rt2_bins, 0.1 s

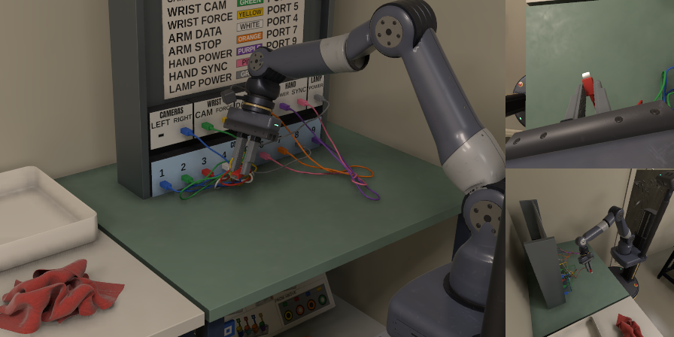R 566 191 136, -13 42 -90, 96 28 -1, 16. Base. Camera -599 1120 795, 71 -58 -40, -63 -78 2

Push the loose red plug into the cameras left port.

0 138 133 134 128 128 103 255 128 128 128
